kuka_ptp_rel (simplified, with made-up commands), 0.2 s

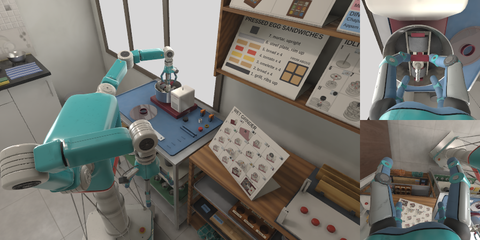R joints 9 147 9 107 -31 87 109, 314 -367 395, 0 0 -100, 0 100 0, 126, tips 0 -73 123, 72 0 123, 0 72 123, -72 0 123. L joints 69 96 -71 67 -75 89 -111, 407 664 202, 1 -1 -100, -13 -99 1, 60, tips 0 31 123, 32 0 124, 0 -42 123, -43 0 123. Torso joints 417. Base. Camera 384 -833 1035, 5 78 -63, 100 -7 0

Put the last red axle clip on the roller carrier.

R: PTP_REL {A1 0.10, A2 -0.03, A3 -0.03, A4 -0.10, A5 0.01, A6 0.13, A7 -0.05}
L: PTP_REL {A1 0.65, A2 0.24, A3 -6.82, A4 -0.27, A5 2.49, A6 -5.44, A7 -2.51}
L: GRIP(58.1)
